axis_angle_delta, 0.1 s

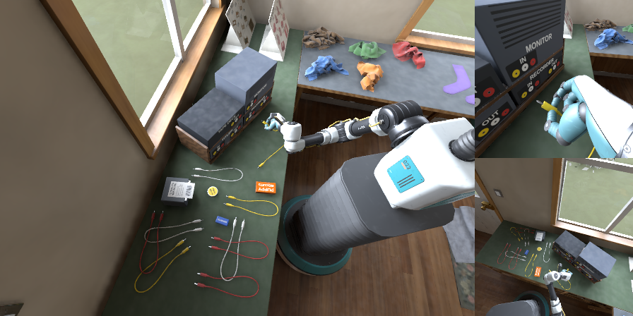R 343 -484 145, 49 -32 -81, -53 -85 1, 1, tips 19 35 107, 20 56 108, 7 45 63, -10 43 56, -22 41 51. Base. Camera 658 162 1054, -12 -46 -88, -98 20 3

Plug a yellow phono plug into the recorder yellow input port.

position: -0.1 -3.4 -4.8; rotation: 0.17 0.37 -0.91 10.4; gripper: 0.0; thumb: 0.1 1.0 -0.5; index: 0.1 -1.0 -0.6; middle: 0.0 0.0 0.0; ring: 0.0 0.0 0.0; little: 0.0 0.0 0.0
base: 0.0 0.0 0.0
